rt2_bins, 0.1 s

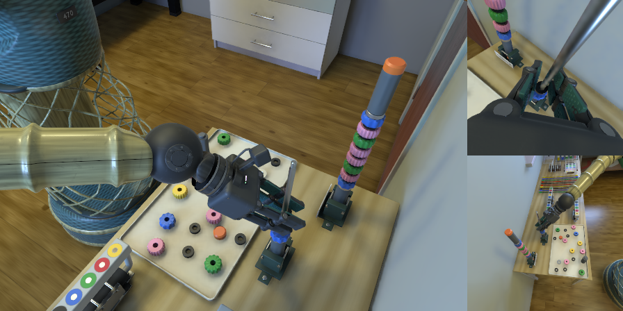R 929 -222 176, 71 31 -64, 40 -92 0, 23. Camera 995 -513 663, -33 57 -75, 87 49 -2

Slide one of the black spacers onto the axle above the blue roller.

0 127 128 123 128 128 128 156
